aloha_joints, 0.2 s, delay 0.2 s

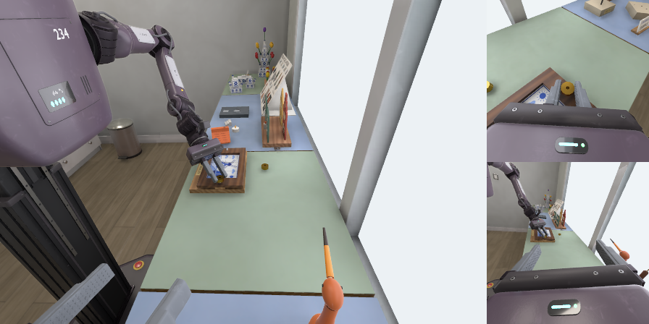R joints 20 106 -73 112 40 63 -120, 363 -301 248, 33 94 -7, 91 -30 29, 110. L joints 63 81 -121 127 10 -7 -128, 370 152 55, 52 -61 -59, -76 -65 0, 26. Torso joints 707. Base. Camera 494 -423 482, -6 84 -54, 100 5 -4
[1.108, 1.415, -2.118, 2.219, 0.174, -0.124, -2.235, 0.23, 0.357, 1.855, -1.279, 1.953, 0.705, 1.095, -2.086, 1.00, 0.707, 0.000, 0.000, 0.000]

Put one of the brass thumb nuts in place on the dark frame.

[1.106, 1.408, -2.119, 2.215, 0.171, -0.129, -2.234, 0.37, 0.357, 1.857, -1.280, 1.954, 0.707, 1.095, -2.085, 1.00, 0.707, 0.000, 0.000, 0.000]
